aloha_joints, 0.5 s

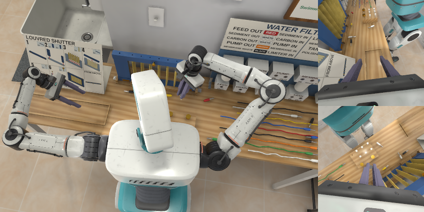R joints 131 36 -110 108 -46 82 111, 357 -105 1031, -16 16 -97, 75 67 -1, 12. L joints 13 87 -14 88 128 -94 -95, 358 406 913, -6 -66 -75, -100 9 0, 70. Torso joints 303. Base. Camera -210 -33 2106, 42 2 -91, 6 -100 0
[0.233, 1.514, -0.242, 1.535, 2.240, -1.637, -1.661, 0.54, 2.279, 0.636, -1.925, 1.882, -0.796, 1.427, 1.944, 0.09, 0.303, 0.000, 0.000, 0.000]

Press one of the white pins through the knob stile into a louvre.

[0.233, 1.514, -0.242, 1.534, 2.241, -1.639, -1.662, 0.54, 2.321, 0.427, -1.968, 1.474, -0.710, 1.427, 2.273, 0.00, 0.303, 0.000, 0.000, 0.000]
